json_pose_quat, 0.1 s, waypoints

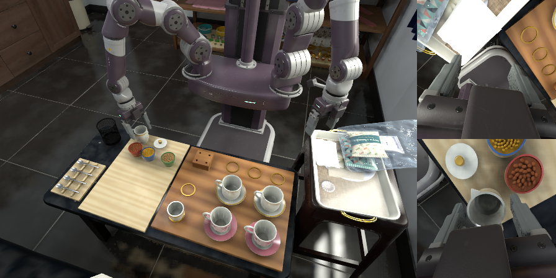R 321 -358 68, 11 28 -95, 93 -37 0, 74. L 231 332 224, 0 0 -100, 65 -76 0, 78. Base. Camera 937 179 822, -64 -23 -73, -33 94 -1
{"right": {"position": [0.321, -0.358, 0.068], "rotation": [0.087, -0.820, -0.552, -0.125], "gripper": 0.074}, "left": {"position": [0.231, 0.332, 0.224], "rotation": [0.001, -0.938, -0.346, -0.002], "gripper": 0.078}, "base": [0.000, 0.000, 0.000]}

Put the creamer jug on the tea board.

{"right": {"position": [0.321, -0.358, 0.067], "rotation": [0.083, -0.819, -0.553, -0.128], "gripper": 0.043}, "left": {"position": [0.231, 0.333, 0.223], "rotation": [0.000, -0.938, -0.346, -0.001]}}
